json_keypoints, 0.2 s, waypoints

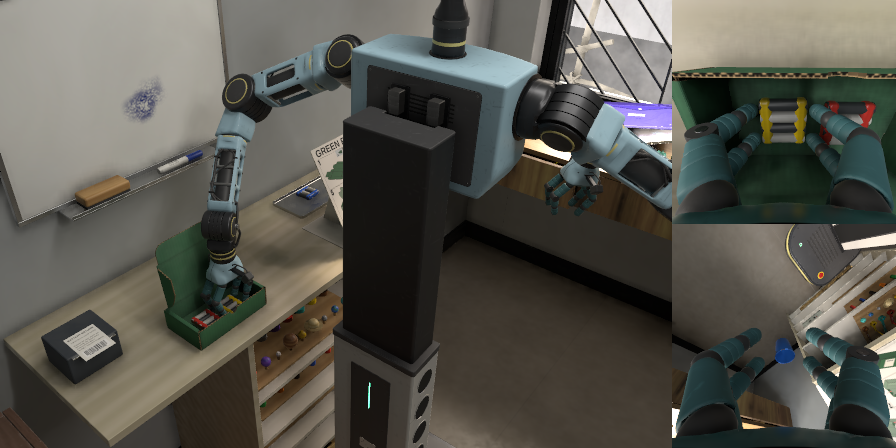R 411 -165 1052, 0 21 -98, -72 68 15, 45, tips 19 -31 131, 19 31 131, -19 30 131, -19 -31 131. L -215 388 872, -1 0 -100, -100 2 1, 53, tips 19 34 130, 19 -35 131, -19 -34 131, -19 34 131. Base. Camera -970 -547 1865, 65 52 -55, 62 -78 0
{"right": {"points": [411.2, -189.9, 1169.0, 434.6, -187.2, 1046.9, 387.5, -142.8, 1056.4], "thumb": [18.6, -30.9, 130.9], "index": [18.6, 30.8, 131.0], "middle": [-18.6, 30.2, 131.4], "ring": [-18.6, -30.7, 130.8]}, "left": {"points": [-214.2, 388.5, 991.5, -251.3, 389.0, 871.8, -178.7, 387.4, 871.3], "thumb": [18.6, 33.8, 130.5], "index": [18.6, -35.0, 130.9], "middle": [-18.6, -34.3, 130.9], "ring": [-18.6, 34.1, 130.9]}, "base": [0.0, 0.0, 0.000]}

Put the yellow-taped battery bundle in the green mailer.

{"right": {"points": [411.6, -189.3, 1169.2, 434.4, -187.8, 1046.9, 387.3, -142.4, 1056.5], "thumb": [18.5, -30.9, 131.1], "index": [18.6, 31.0, 131.0], "ring": [-18.6, -30.8, 130.8]}, "left": {"points": [-214.2, 388.6, 991.6, -253.2, 389.2, 871.9, -176.8, 387.1, 871.4], "thumb": [18.6, 36.1, 130.5], "index": [18.6, -36.2, 130.9], "middle": [-18.6, -35.5, 130.8], "ring": [-18.6, 36.8, 131.0]}}
